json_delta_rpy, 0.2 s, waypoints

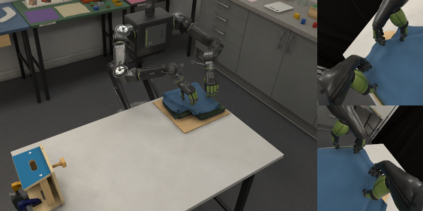R 572 -67 88, 4 4 -100, 87 49 5, 51, tips 15 14 125, 21 80 125, 4 80 125, -13 81 122, -27 83 109. L 567 80 83, 3 -2 -100, -89 45 -3, 51, tips 14 -14 124, 21 -81 126, 4 -80 125, -12 -81 121, -27 -83 109. Base. Camera 1793 -1177 1315, -64 46 -62, 56 83 5

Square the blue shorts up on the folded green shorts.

{"right": {"position": {"x": -5.6, "y": -2.4, "z": 8.9}, "rotation": {"roll": -0.7, "pitch": 0.9, "yaw": 0.6}, "grip": 0.52, "thumb": {"thumb_x": -0.3, "thumb_y": 0.2, "thumb_z": -0.9}, "index": {"index_x": 0.0, "index_y": 0.1, "index_z": 0.0}, "ring": {"ring_x": 0.0, "ring_y": -0.1, "ring_z": 0.0}, "little": {"little_x": -0.1, "little_y": 0.9, "little_z": 0.3}}, "left": {"position": {"x": -5.2, "y": -0.3, "z": 8.9}, "rotation": {"roll": 0.6, "pitch": 0.5, "yaw": -0.7}, "grip": 0.54, "thumb": {"thumb_x": 0.0, "thumb_y": 0.2, "thumb_z": -0.3}, "index": {"index_x": 0.0, "index_y": 0.5, "index_z": -0.8}, "middle": {"middle_x": 0.0, "middle_y": -0.2, "middle_z": 0.6}, "ring": {"ring_x": 0.0, "ring_y": 0.1, "ring_z": 0.0}, "little": {"little_x": 0.1, "little_y": 0.2, "little_z": 0.0}}, "base": {"forward": -0.2, "left": 0.2, "turn_left": 0.0}}
